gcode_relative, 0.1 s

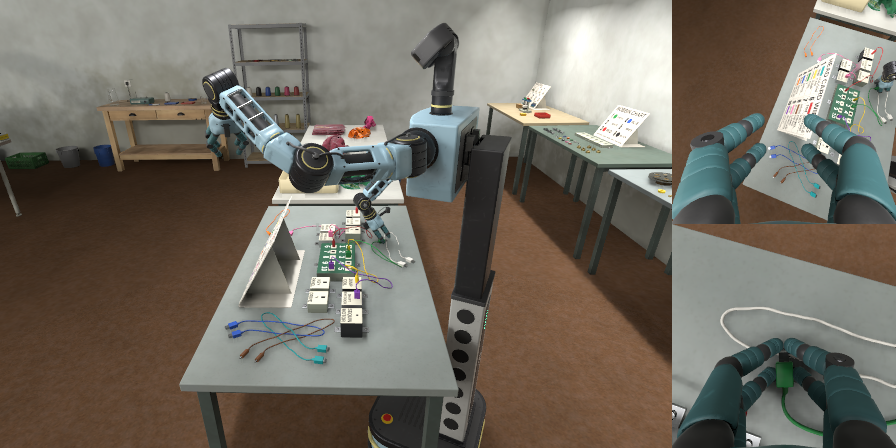R 346 -337 26, -36 -35 -87, -69 73 0, 0, tips 19 -8 130, 19 8 130, -19 17 132, -19 -16 132. L 575 362 593, 39 -40 -83, -71 -70 0, 40, tips 19 28 131, 19 -28 131, -19 -28 131, -19 28 131. Base. Camera -244 1247 888, 42 -80 -43, -89 -46 -2

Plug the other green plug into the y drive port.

T1 G91 G1 X0.1 Y-2.5 Z6.7 A0.0 B0.0 C1.3 S4.5
T1 M100 (index) 0.0 0.2 1.0
T1 M100 (middle) 0.0 -1.2 0.1
T1 M100 (ring) 0.0 1.9 0.6
